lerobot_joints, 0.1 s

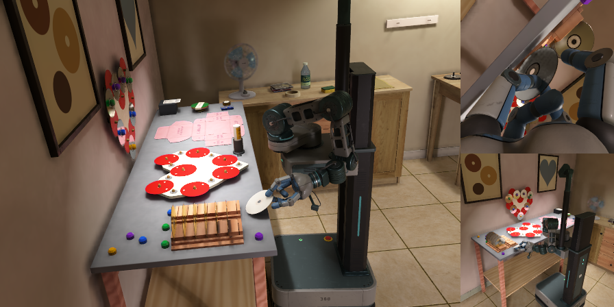R joints -44 -99 62 116 76 38 98, 235 415 45, 94 25 -21, 21 6 98, 0, tips 0 -4 154, 62 0 157, 0 12 157, 24 0 98. Torso joints 576. Base. Camera 240 1659 793, 9 -91 -41, -99 -6 -9
{"j1.pos": -44.4, "j2.pos": -98.6, "j3.pos": 62.1, "j4.pos": 116.2, "j5.pos": 75.6, "j6.pos": 37.6, "j7.pos": 97.5, "grip.pos": 0, "thumb_x.pos": 0.0, "thumb_y.pos": -4.0, "thumb_z.pos": 153.9, "index_x.pos": 61.6, "index_y.pos": 0.0, "index_z.pos": 157.2, "middle_x.pos": 0.0, "middle_y.pos": 12.3, "middle_z.pos": 157.2, "ring_x.pos": 23.8, "ring_y.pos": 0.0, "ring_z.pos": 98.3, "t1.pos": 575.9, "forward.pos": 0.0, "left.pos": 0.0, "turn_left.pos": 0.0}

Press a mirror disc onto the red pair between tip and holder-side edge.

{"j1.pos": -44.2, "j2.pos": -98.6, "j3.pos": 60.8, "j4.pos": 117.0, "j5.pos": 76.2, "j6.pos": 37.6, "j7.pos": 96.8, "grip.pos": 0, "thumb_x.pos": 0.0, "thumb_y.pos": -0.5, "thumb_z.pos": 151.9, "index_x.pos": 60.8, "index_y.pos": 0.0, "index_z.pos": 157.7, "middle_x.pos": 0.0, "middle_y.pos": 7.7, "middle_z.pos": 154.6, "ring_x.pos": 23.8, "ring_y.pos": 0.0, "ring_z.pos": 98.6, "t1.pos": 575.9, "forward.pos": 0.0, "left.pos": 0.0, "turn_left.pos": 0.0}
